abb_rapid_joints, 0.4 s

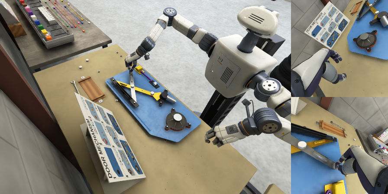R joints 115 72 -122 113 57 -62 70, 550 -376 71, 5 -1 -100, 95 -31 5, 0, tips 14 38 125, 17 48 125, 7 44 65, -10 42 58, -22 41 53. L joints 60 87 -40 132 90 -71 21, 416 301 163, 1 -1 -100, -91 42 -1, 47, tips 15 -16 124, 24 -78 125, 6 -78 125, -10 -41 66, -21 -39 60. Torso joints 618. Base. Camera 873 427 826, -32 -55 -77, -90 44 6
T_ROB_R: MoveAbsJ [115.3,71.8,-121.6,113.5,57.1,-61.7,70.1], vmax, fine, tool0;
T_ROB_R: g_MoveTo 0.0;
T_ROB_R: Set_thumb [13.9,37.9,124.7];
T_ROB_R: Set_index [17.1,48.4,124.7];
T_ROB_R: Set_middle [6.5,44.2,64.7];
T_ROB_R: Set_ring [-9.8,41.9,58.0];
T_ROB_R: Set_little [-21.9,41.0,52.7];
T_ROB_L: MoveAbsJ [59.5,86.9,-39.8,131.5,89.5,-70.8,21.0], vmax, fine, tool0;
T_ROB_L: g_MoveTo 46.5;
T_ROB_L: Set_thumb [15.3,-16.1,124.4];
T_ROB_L: Set_index [23.9,-77.6,125.3];
T_ROB_L: Set_middle [6.3,-77.6,125.3];
T_ROB_L: Set_ring [-9.8,-40.6,65.8];
T_ROB_L: Set_little [-21.1,-38.8,60.0];
Set_torso [617.9];
Set_base [0.0,0.0,0.0];

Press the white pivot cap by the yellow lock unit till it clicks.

T_ROB_R: MoveAbsJ [113.3,70.7,-122.8,112.1,57.2,-60.2,69.9], vmax, fine, tool0;
T_ROB_R: g_MoveTo 0.2;
T_ROB_R: Set_thumb [16.3,51.2,120.7];
T_ROB_R: Set_index [19.0,38.6,120.8];
T_ROB_R: Set_middle [6.5,45.3,63.1];
T_ROB_R: Set_ring [-9.8,42.6,56.4];
T_ROB_R: Set_little [-21.7,41.5,51.6];
T_ROB_L: MoveAbsJ [60.0,84.9,-39.7,130.6,88.8,-72.5,21.4], vmax, fine, tool0;
T_ROB_L: g_MoveTo 46.3;
T_ROB_L: Set_thumb [15.4,-16.2,124.4];
T_ROB_L: Set_index [23.9,-77.5,125.3];
T_ROB_L: Set_middle [6.4,-77.5,125.3];
T_ROB_L: Set_ring [-9.8,-40.7,65.8];
T_ROB_L: Set_little [-20.9,-38.7,60.0];
Set_torso [615.9];
Set_base [0.0,0.1,0.0];
